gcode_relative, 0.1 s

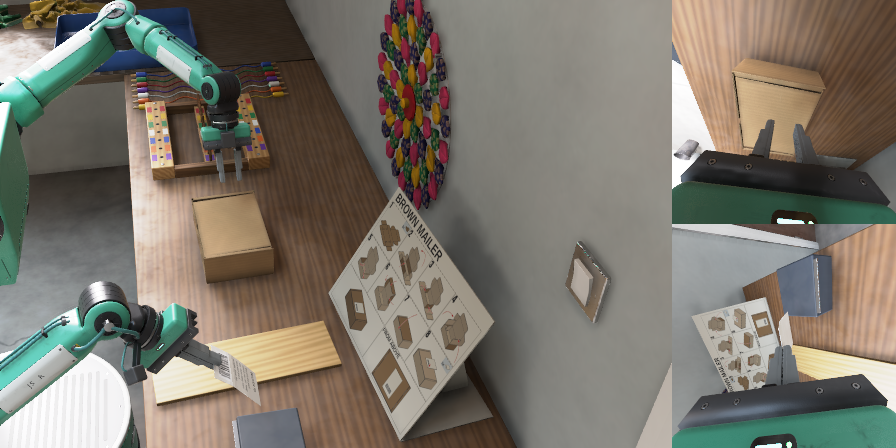R 505 -576 1007, 74 -1 -68, -68 1 -74, 0. L 611 59 951, 1 -34 -94, 100 3 0, 29. Base. Camera 478 -1476 1963, 20 77 -60, 97 -23 3

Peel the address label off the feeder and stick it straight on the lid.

T1 G91 G1 X5.7 Y27.4 Z0.7 A0.0 B0.0 C0.2 S0.0
